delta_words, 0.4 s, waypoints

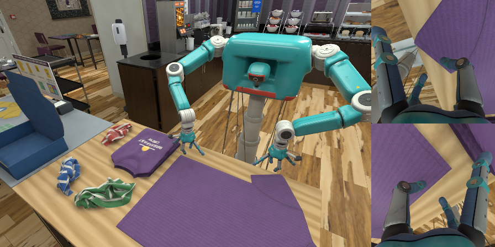R -5 709 817, 0 100 0, 53 0 85, 40, tips 0 -27 124, 93 0 112, 0 26 123, -95 0 110. L 414 710 688, 0 100 1, -2 1 -100, 39, tips 0 26 123, 95 0 110, 0 -26 123, -95 0 110. Base. Camera 1590, -1 55 84, 100 2 0

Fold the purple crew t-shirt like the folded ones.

R right 1 down 5 near 1 ccw 1 open 1t500500500i502500498m500500500r498500498 L right 2 down 5 ccw 2t500500500i501500499m500500501r499500499 B500500500
